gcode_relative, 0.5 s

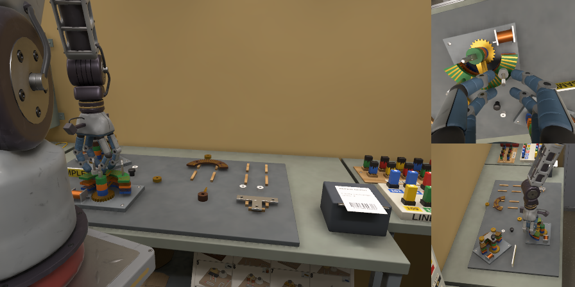R 640 267 84, 0 -1 -100, -8 100 -1, 26, tips 18 -21 147, 18 22 147, -18 19 146, -18 -19 146. Base. Camera 84 -312 388, 87 38 -31, 40 -92 1

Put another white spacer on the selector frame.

G91 G1 X0.7 Y-0.6 Z40.3 A0.0 B0.0 C0.0 S26.8
M100 (middle) 0.0 1.4 -0.2
M100 (ring) 0.0 -1.6 -0.2
